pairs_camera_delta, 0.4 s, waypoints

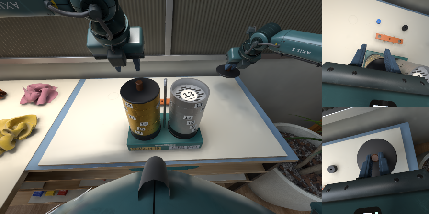R 315 -183 626, -2 15 99, 100 -3 2, 17. L -95 -116 392, -1 22 98, 100 -3 2, 44. Base. Head -2 47. Camera 480, 0 -68 -73

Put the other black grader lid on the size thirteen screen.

R: position x=-77 y=+12 z=-131 rotation rx=+0.0 ry=-0.1 rz=+0.0 grip=-8 | L: position x=-79 y=+11 z=+120 rotation rx=+1.2 ry=+0.3 rz=+0.0 | base forward=+0 left=+0 turn_left=+0.0 | head pan=+0.1 tilt=+0.0
